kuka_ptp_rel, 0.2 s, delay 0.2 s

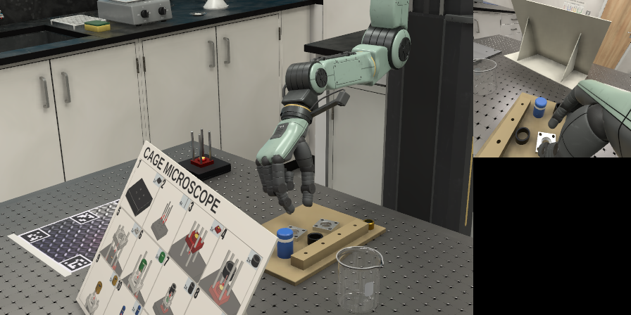R joints -8 -2 97 13 -54 14, 579 150 79, 4 37 -93, 100 -4 3, 15, tips 19 32 149, 20 80 150, 8 52 89, -13 48 80. Torso joints 767. Camera 1519 1018 660, -63 -69 -36, -73 68 -3

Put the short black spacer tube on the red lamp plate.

PTP_REL {A1 -1.48, A2 0.59, A3 -1.71, A4 -1.19, A5 1.33, A6 1.72}
GRIP(15.8)
